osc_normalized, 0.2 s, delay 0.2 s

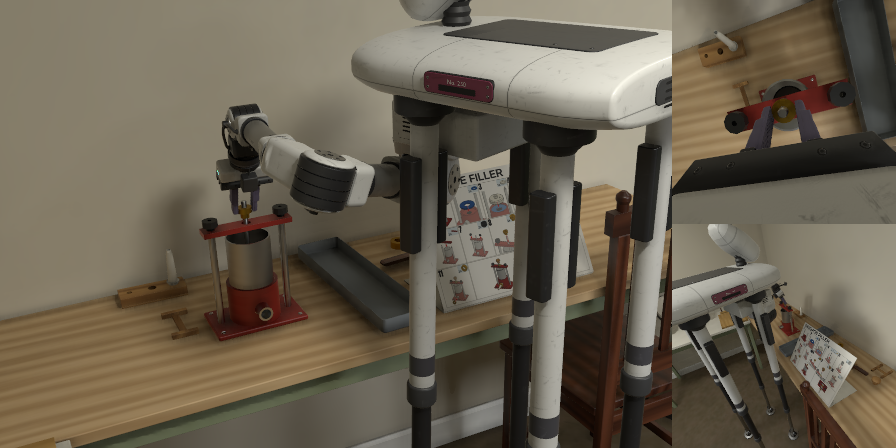R 585 209 277, 35 -13 -93, -36 -93 0, 31. Base. Camera -789 1124 894, 70 -60 -38, -66 -75 -5

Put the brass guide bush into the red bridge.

[0.002, 0.000, 0.000, 0.000, 0.000, 0.000, 0.64, 0.000, 0.000, 0.000]
